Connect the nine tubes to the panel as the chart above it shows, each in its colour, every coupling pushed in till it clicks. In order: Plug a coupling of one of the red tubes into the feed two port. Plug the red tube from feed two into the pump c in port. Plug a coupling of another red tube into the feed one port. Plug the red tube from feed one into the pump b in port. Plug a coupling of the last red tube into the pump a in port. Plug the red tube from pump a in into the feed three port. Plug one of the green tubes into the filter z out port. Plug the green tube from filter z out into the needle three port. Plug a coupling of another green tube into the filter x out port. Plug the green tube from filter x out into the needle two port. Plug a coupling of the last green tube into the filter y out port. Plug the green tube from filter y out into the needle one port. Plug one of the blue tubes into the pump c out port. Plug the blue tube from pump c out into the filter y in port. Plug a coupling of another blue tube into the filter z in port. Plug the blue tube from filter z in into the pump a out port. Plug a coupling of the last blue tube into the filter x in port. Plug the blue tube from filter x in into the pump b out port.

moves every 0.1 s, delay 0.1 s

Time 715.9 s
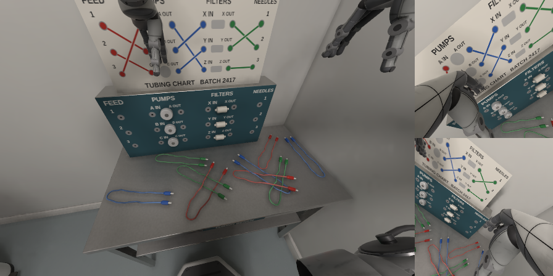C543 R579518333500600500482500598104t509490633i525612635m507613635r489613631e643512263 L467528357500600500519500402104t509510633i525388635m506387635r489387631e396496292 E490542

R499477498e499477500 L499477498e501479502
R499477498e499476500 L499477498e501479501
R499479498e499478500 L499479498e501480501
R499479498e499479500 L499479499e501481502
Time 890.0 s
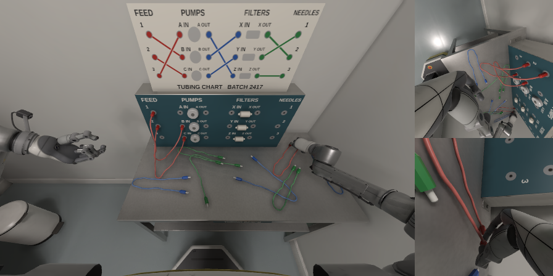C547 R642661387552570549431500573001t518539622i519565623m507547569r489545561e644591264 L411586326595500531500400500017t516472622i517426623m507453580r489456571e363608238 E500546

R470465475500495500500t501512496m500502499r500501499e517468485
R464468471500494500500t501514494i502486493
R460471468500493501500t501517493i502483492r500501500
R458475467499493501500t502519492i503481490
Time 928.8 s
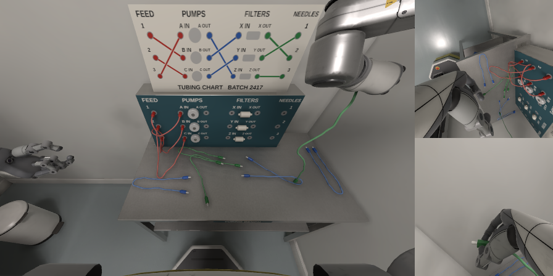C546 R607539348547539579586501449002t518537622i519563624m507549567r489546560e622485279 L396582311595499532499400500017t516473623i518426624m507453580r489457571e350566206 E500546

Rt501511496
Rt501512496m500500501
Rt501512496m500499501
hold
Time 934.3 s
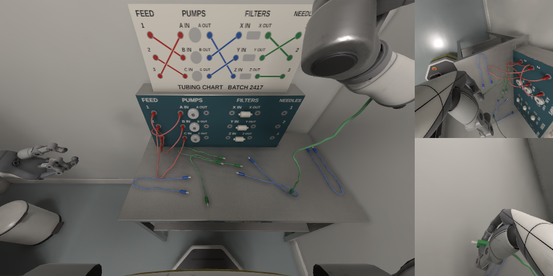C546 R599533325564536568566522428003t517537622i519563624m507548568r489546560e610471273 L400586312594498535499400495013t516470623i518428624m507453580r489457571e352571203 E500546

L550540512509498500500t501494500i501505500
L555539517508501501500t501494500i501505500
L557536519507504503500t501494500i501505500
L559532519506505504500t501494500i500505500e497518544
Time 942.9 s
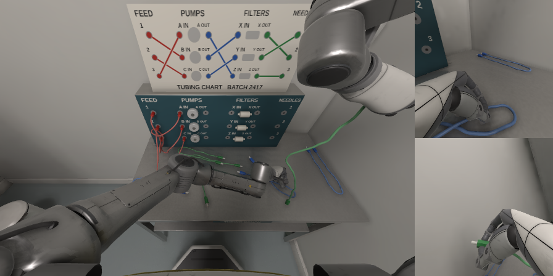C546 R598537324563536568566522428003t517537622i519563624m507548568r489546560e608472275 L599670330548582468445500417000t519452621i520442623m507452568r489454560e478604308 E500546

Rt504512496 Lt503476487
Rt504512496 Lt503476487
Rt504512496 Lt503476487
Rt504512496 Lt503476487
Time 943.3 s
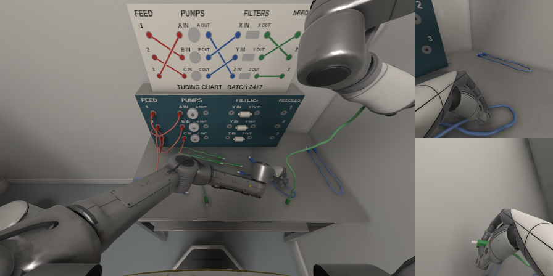C546 R598537324563536568566522428003t517537622i519563624m507548568r489546560e608472275 L599670330548582468445500417000t519452621i520442623m507452568r489454560e478604308 E500546

Rt504512496 Lt503476487
Rt504512496 Lt503476487
Rt504512496 Lt503476487
Rt504512496 Lt503476487
Rt504512496 Lt503476487
Rt504512496 Lt503476487
Rt504512496 Lt503476487
Rt504512496 Lt503476487
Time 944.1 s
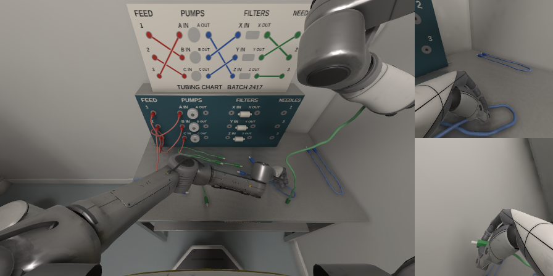C546 R598537324563536568566522428003t517537622i519563624m507548568r489546560e608472275 L599670330548582468445500417000t519452621i520442623m507452568r489454560e478604308 E500546

R501498499t505512496 Lt503476487
R506497500501501501500t505512496 Lt503476487
R514495501502502501500t505512496 Lt503476487
R524492501503503502500t505512496 Lt503476487
R530490504504504502500t505512496 Lt503476487
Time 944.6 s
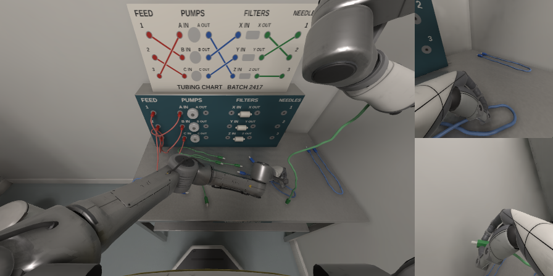C547 R602536325564536568564523427003t517537622i519563624m507548568r489546560e612473273 L599670330548582468445500417000t519452621i520442623m507452568r489454560e478604308 E500546

R533490509504505502500t504514495i502487493e522511483 Lt503476487
R531493515504505502500t505516494i503485492e516510490 Lt503476487
R528496520505505502500t505519493i504483490e512510496 Lt503476487
R526498524505504502500t505521492i504480488e508509502 Lt503476487
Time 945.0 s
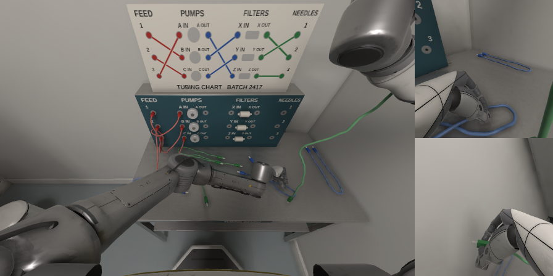C546 R615533329567535565558529424003t517537622i519563624m507548568r489546560e621478266 L599670330548582468445500417000t519452621i520442623m507452568r489454560e477604308 E500546

R524499527505504502500t506523490i505478486e503506507 Lt503476487
R520501529505504502500t506525489i506476485 L498500499t503476487
R514503530504503501500 L497497500t503476486
R509504531504502501500 L496492501t503476486
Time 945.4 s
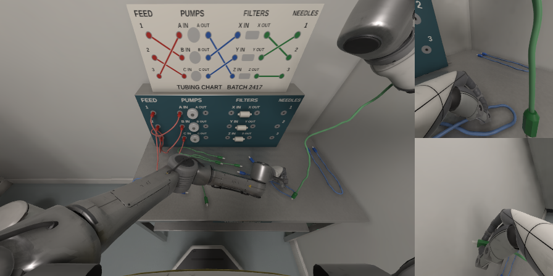C546 R626533340570533563552536423002t518537622i519563623m507548568r489546560e623480268 L599670330548582468445500417000t519452621i520442623m507452568r489454560e477604308 E500546

R506504530504502501500 L493484502t503476486
R505503525503502501500 L488477504t503476486
R503502518502501501500 L481472510t503476486e481479522
R500501510 L473470516t503476486e474474526
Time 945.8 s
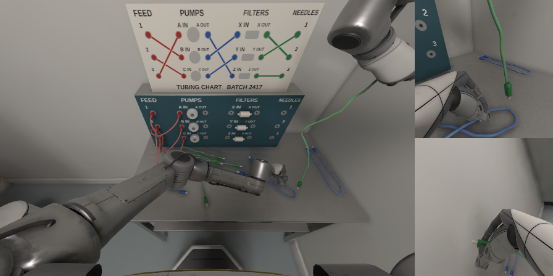C547 R630535352572532561548541422002t518538622i519563623m507548568r489546560e619482276 L596664331548582469445500416000t519452621i520442623m507452568r489454560e473602311 E500546

R499500504t505523490i505477486 L466468522t505479488i505521485m500499499r500499499e468470527
R498499500501500500500t505518493i504482490m500501499r500501499 L460471526t503485492i503516490m500499497r500499498e463470525
Rt504512496i502487494 L455477529t502491495i503510494r500499498e460472521
Rt504511497i502488494 L452485529t500497498i501504497m500499497r499499498e461475517
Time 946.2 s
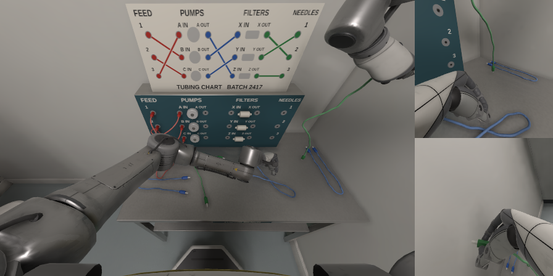C547 R630535355572531561547542423002t518537622i519563624m507549567r489547560e619482278 L581651341548582469445501416000t519452621i520442623m507451566r489453558e454589324 E500546

Rt504511497 L451490530t500502500i499499499m500499500r499499500e462474514
Rt504512496m500499501 L451493530m500501503r500501503
Rt504512496 L451494529m500502506r500502504
Rt504512496 L458494524m500502506r501502505
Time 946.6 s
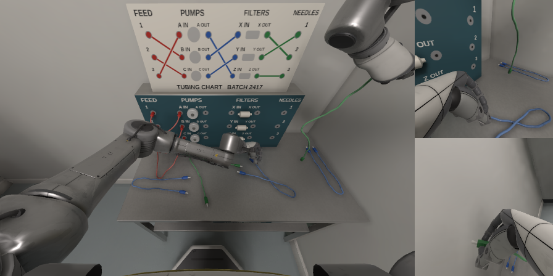C547 R631535355572531562547542423003t517537622i519563624m507549567r489547560e619482277 L563648352548582469445500416000t519454621i520441623m507450566r489453559e442582327 E500546

Rt504512496 L470495517t502492496i502508495m500501505r500501504
Rt504512496 L482498509t503483491i503517489m500500502r500500502
Rt504512496r500499501 L492498503t504480489i503520487m500499498r500499498
Rt504512496 Lt503487493i502513492m500500497
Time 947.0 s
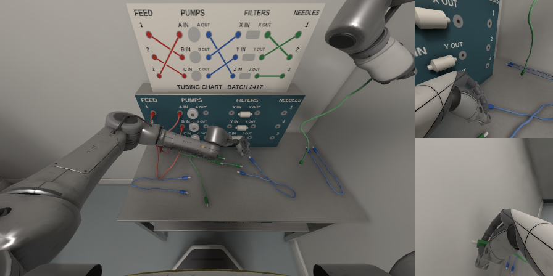C547 R631535355572531562547542423003t517537622i519563624m507548568r489547560e619482277 L550646360548582468445500417000t519453620i521442622m507452572r489455564e432576329 E500546

Rt504512496 L499499499t498509502i499493503m500501507r500502506
Rt504512496 Lt499506502i500495503m500501510r500503509
Rt504512496 Lt499506502
Rt504512496 Li500499501r500500503
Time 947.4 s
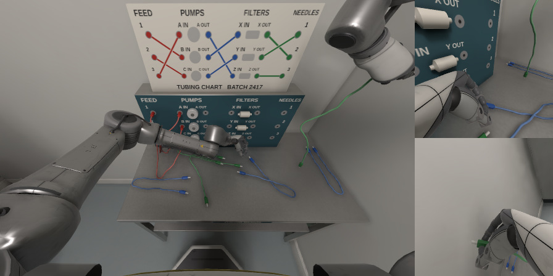C547 R631535355572531562547542423003t517537622i519563624m507548568r489546560e619482277 L550646360548582468445500417000t518458621i519439623m507453577r489457568e432575329 E500546

R498498498t504512496 L498499499t500500501i500501500
R497498498t504512496 Li500502500
Rt504512496 L498500499t500498500
R498498499t504512496 Lt501497500i500502500
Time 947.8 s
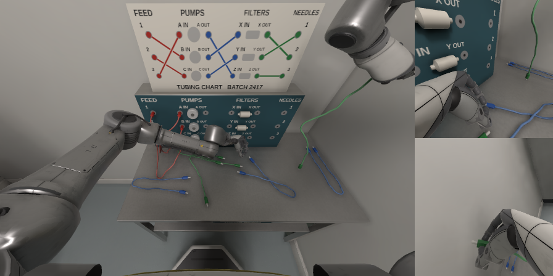C547 R630535355572531561547542423003t517537622i519563624m507548568r489546560e619482277 L549646361548582468445500417000t518459622i520439624m507453580r489457571e432575329 E500546

Rt504512496 Lt501497500i500502500
Rt504512496 Lt501496498i501502497
Rt504512496 Lt503487494i503512492m500500497r500500497
Rt504512496 Lt504479489i504519486
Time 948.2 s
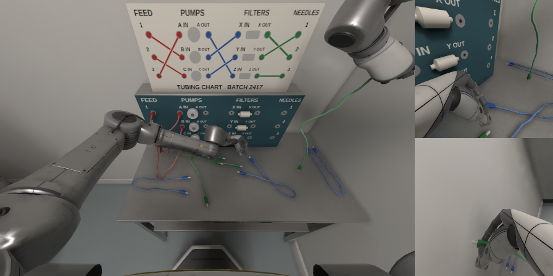C547 R630535355572531561547542423003t517537622i519563624m507548568r489546560e619482277 L549646361548582468445500417000t519455621i520441622m507453580r489457571e432575329 E500546

Rt504512496 Lt504483491i502516489m500500496r500500497
Rt504512496 Lt502490495i500510494m500500497r500500497
Rt504512496 Lt501496499i501504498m500500497r500500497
Rt504512496 Lt499502501i499498501m500500497r500500497
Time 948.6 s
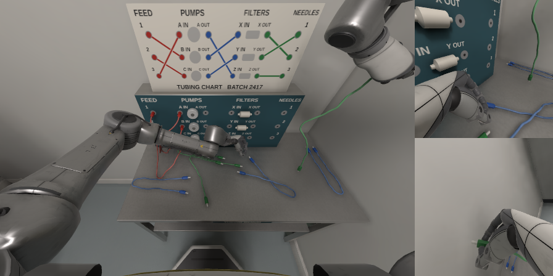C547 R630535355572531561547542423003t517537622i519563624m507548568r489546560e619482277 L549646361548582468445500417000t519453620i521443621m507453575r489457567e432575329 E500546

Rt504512496 Lt499504501i497496501m500500497r500499497
Rt504512496 Lm500500497
Rt504512496 Lt501498499i501502499m500500499r500499499
Rt504512496 Lt503487494i503513492r500499500
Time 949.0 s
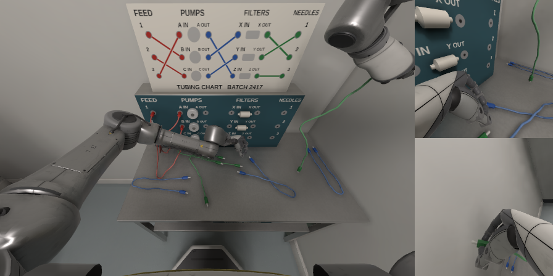C547 R630535355572531561547542423003t517537622i519563624m507548568r489546560e619482277 L549646361548582468445500417000t519456621i520439622m507453572r489456563e432575329 E500546

Rt504512496 Lt504479489i504521486m500499500r500499500
Rt504512496 Lt503483492i501517490m500499497r500499498
Rt504512496 Lt502490495i499511494r500499497
Rt504512496 Lt501496499i501505498m500500497
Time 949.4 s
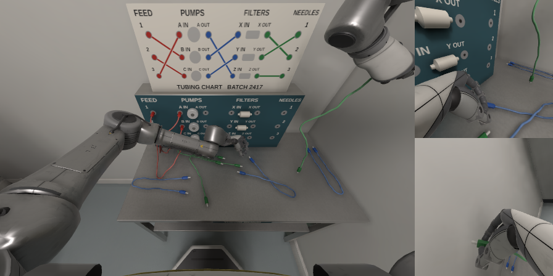C547 R630535355572531561547542423003t517537622i519563624m507548568r489546560e619482277 L549646361548582468445500417000t519453619i521443620m507452570r489454563e432575329 E500546

Rt504512496 Lt499502501i498499501m500499497r500499497
Rt504512496 Lt499505502i495495502r500499498
Rt504512496 Lm500500502r500500501
Rt504512496 Lt500502500i500499500m500501505r500501504
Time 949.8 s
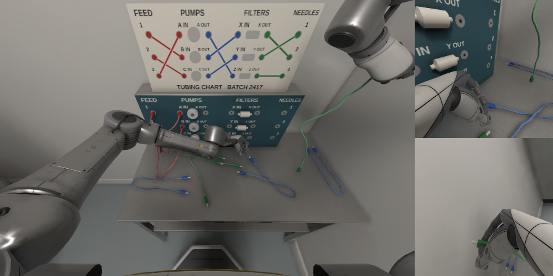C547 R630535355572531561547542423003t517537622i519563624m507548568r489546560e619482277 L549646361548582468445500417000t519456621i521441622m507451566r489453559e432575329 E500546

Rt504512496 Lt502490496i502510495m500501505r500502505
Rt504512496 Lt504480491i504520488r500501502
Rt504512496 Lt504480490i503519488m500500499r500500499
Rt504512496 Lt502487494i502512492m500500497r500499497
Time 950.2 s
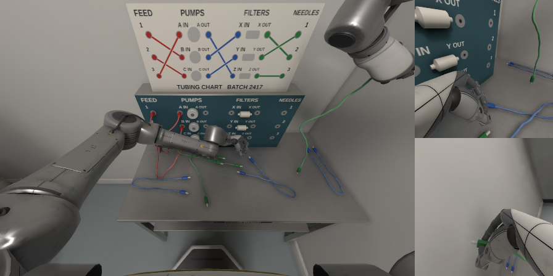C547 R630535355572531561547542423003t517537622i519563624m507548568r489546560e619482277 L549646361548582468445500417000t519453620i521443621m507452572r489455563e432575329 E500546

Rt504512496 Lt501494497i502507496
Rt504512496 Lt500499500i501501500m500500497r500499497
Rt504512496 Lt499505502i500495502m500499497
Rt504512496 Lm500499500r500499500
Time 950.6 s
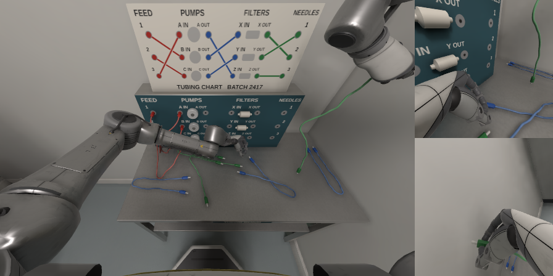C547 R630535355572531561547542423003t517537622i519563624m507548568r489546560e619482277 L549646361548582468445500417000t519454620i521443621m507452568r489454560e432575329 E500546

Rt504512496 Lt500502501i500498501m500500503r500501503
Rt503512496 Lt502490496i502510495m500501505r500502504
Rt503512496 Lt504480490i504520488m500501503r500501503
Rt503512496 Lt504480489i503519487m500500499r500499500
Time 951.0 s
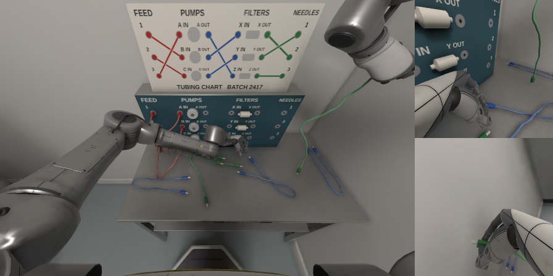C547 R630535355572531561547542423003t517537622i519563624m507548568r489546560e619482277 L549646361548582468445500417000t519454620i521443621m507452571r489455562e432575329 E500546

Rt503512496 L500500497t503485492i503514490m500499497r500499498
Rt503512496 L503505491500497500500t501493496i502506495m500500501r500501500
L506511483500494500500t499507501i500493501r500502506
L510518474500490500500t497516503i499485504m500501506r500503508
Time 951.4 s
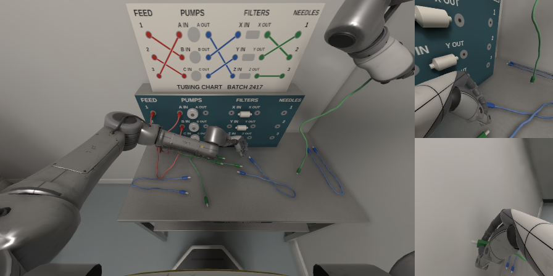C547 R630535355572531561547542423003t517537622i519563624m507548568r489546560e619482277 L550648358548582470447500415000t519454619i521443620m507452570r489455562e431582327 E500546

L514523468500488499500t497516503i498485504m499500507r500502507e506555476
L514525469500487499500t498509502i498492502m499500507r500500504
L511525473501489500500i499499501m500500505
L508524480501490500500t500499500i500502500
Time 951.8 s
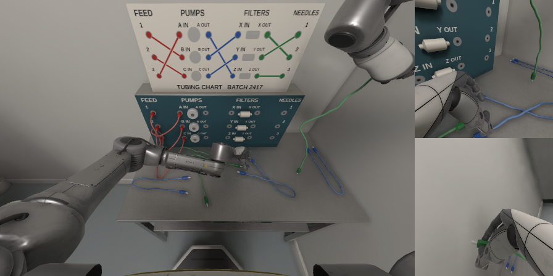C547 R630535355572532561547542423003t517537622i519563624m507548568r489546560e619482278 L556657348553582478462499408013t516469622i518428623m506453578r489457571e434603316 E500546

L505522486500492499500t500498500
L502519491i500502500
L500517494500498500500t500498500e505512491
L498512494i500502500e503507494
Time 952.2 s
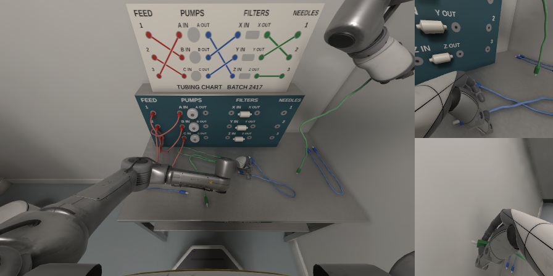C547 R630535355572531562547542423003t517537622i519563624m507548568r489546560e619482278 L558667343555582483470500405010t517468622i519431624m507453580r489456571e437613309 E500546

L497508492500499500500e500508493
L497503486500498500500e498509492
L496501480500497500500e497511490
L495502473500495499500t500499500e495516485
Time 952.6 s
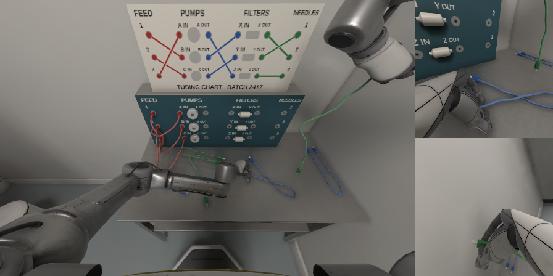C547 R630535355572531562547542423003t517537622i519563624m507548568r489546560e619482278 L557669339555582484473500404008t517467622i519432624m507453580r489456570e436616306 E500546

L495502469500494499500
L495502467499494500500r500501501
L496503466499494500500
L498502466499495499500r500501501e501517479
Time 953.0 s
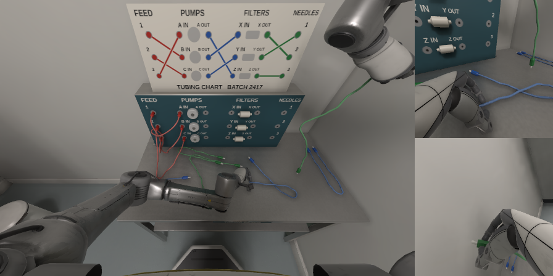C547 R630535356572531561547542423003t517537622i519563624m507548568r489546560e619482278 L556669329555582489479500402008t517466622i519432624m507453580r489456571e435622301 E500546

L500502465499495499500i500501500e503516480
L503503465499496499500r501500501e506516480
L503502466500496499500e508516480
L503502467499496499500e508514481
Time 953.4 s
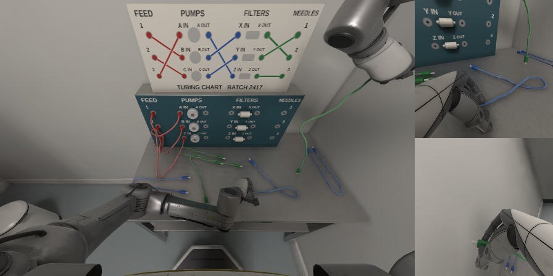C547 R630535356572531561547542423003t517537622i519563624m507548568r489546560e619482278 L556669316556582493486501401007t517466622i519432624m507453580r489457571e436629293 E500546

L503501472499496499500
L502497483
L499491493499500499500i499501500
L495483501499502499500
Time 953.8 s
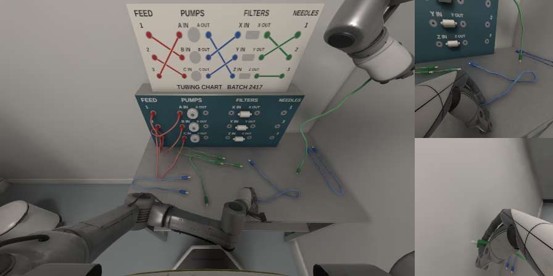C546 R630535356572531561547542423003t517537622i519563624m507548568r489546560e619482278 L557668306557582495491501400007t517466622i519432624m507453580r490457572e438633287 E500546

L490477504500503500500r499500500e490489515
L484470507500504500500e484484521
L480466508500505500500e480482522
L482470506500504500500e482484518
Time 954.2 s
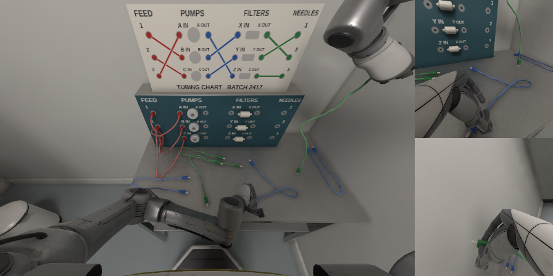C547 R630535356572531562547542423003t517537622i519563624m507548568r489546560e618482278 L552658308557582492486500401007t517466622i518433624m507453580r489457572e432628293 E500546

L487478504500503500500
L493488502
hold
hold
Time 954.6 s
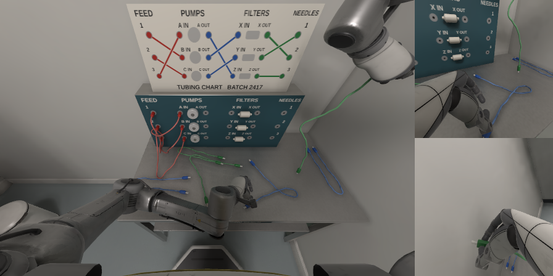C547 R630535356572531562547542423003t517537622i519563624m507548568r489546560e619482278 L548650309556582490483500401007t517466622i518433624m507453580r489457572e429625297 E500546

hold
hold
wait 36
R497505498500499502500 L491495502501500498500t500502501i500498500
R495514498501498504500 L480490507502499496500t499505500i499495499
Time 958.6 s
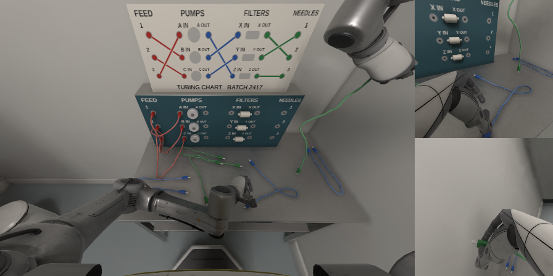C547 R630536356572532562547543423003t517537622i519563624m507548568r489546560e619482278 L547650310557582491483501401007t517466622i518432624m507453580r489457572e427624296 E500546

R493526498502497507500 L464482513503499494500t499506500i499494499e458491498
R490535498503495509500e516520504 L451476519504499492500e442484495
R488542498502493510500t503513495i503487493e518524504 L443473522504500491500i500498500e432478491
R486546498501491510500t503516494i503484492e519527505 L440471522504500491500e429473486
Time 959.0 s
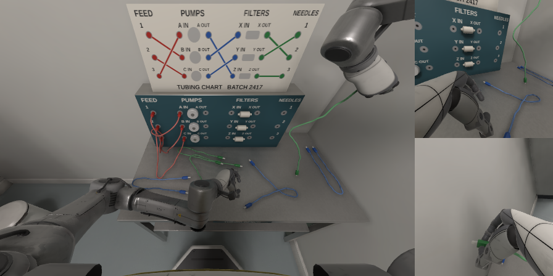C547 R626551356564538567547550427003t517537622i519563624m507548568r489546560e625489279 L529641317565576495485507401016t516472622i517427623m507453580r489457572e405619294 E500546

R482548498498488509500t503518493i503482490 L439471521504502492500e430466483
R479549498495484507500t504521491i504480488e511523509 L439470520504503493500e432458480
R477549499494481505500t504523490i503478486e509523511 L438470518504504495500e435450478
R476549500494480504500t504525489i501476484 L437470516503504496500e439444475
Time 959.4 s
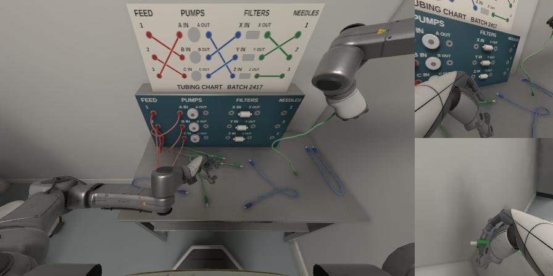C547 R618572356545547576556551435002t518538622i520563624m507548568r489546560e630499282 L504628326572570497482515403016t516472622i518426623m507453580r489457572e377602286 E500546

R476549500495480505500t504525489 L437469514502505497500e445438473
R474549500496479508500t504525489i505476485 L437468511501506499500e451431471
R473549500499477511500t504525489 L437468508500506501500e459424470
R473549501502475514500 L437468505499506502500
